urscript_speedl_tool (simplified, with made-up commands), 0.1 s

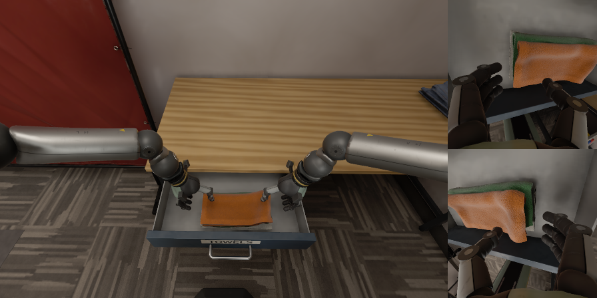R 186 667 334, -33 94 0, 94 33 -1, 70, tips 0 -45 145, 23 43 147, 0 43 147, -23 43 147. L -89 665 336, 33 95 0, 95 -33 -1, 70, tips 0 45 145, 23 -43 147, 0 -43 147, -23 -43 147. Base. Head 0 49. Camera 1442, 0 75 66, 100 0 0

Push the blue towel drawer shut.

right: speedl(in_tool([0.000, 0.000, 0.000, 0.00, 0.00, 0.00]), a=5)
right: rq_move(114)
right: set_thumb([0.000, 0.000, 0.000])
right: set_index([0.000, 0.000, 0.000])
right: set_middle([0.000, 0.000, 0.000])
right: set_ring([0.000, 0.000, 0.000])
left: speedl(in_tool([-0.001, -0.006, -0.009, 0.00, 0.00, 0.00]), a=5)
left: rq_move(113)
left: set_thumb([0.000, 0.000, 0.000])
left: set_index([0.000, 0.000, 0.000])
left: set_middle([0.000, 0.000, 0.000])
left: set_ring([0.000, 0.000, 0.000])
set_base([0.000, 0.000, 0.00])
set_head([0.00, 0.00])
